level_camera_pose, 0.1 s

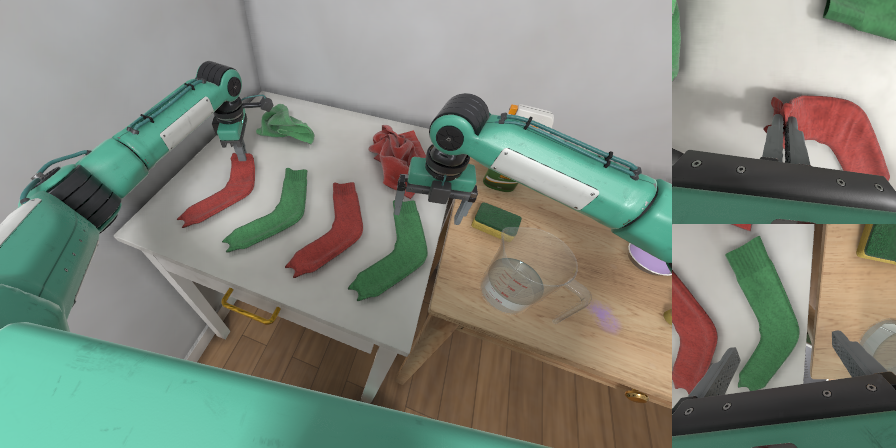R 187 494 412, 0 100 0, 98 0 -21, 110. L -253 560 670, -1 100 4, 3 4 -100, 4. Base. Head 12 52. Camera 1370, 0 79 61, 100 0 0
R547624353500600500598500479110 L437640418499600504503504400004 B500500500 E500500

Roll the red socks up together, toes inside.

L438631416500600507503507400005
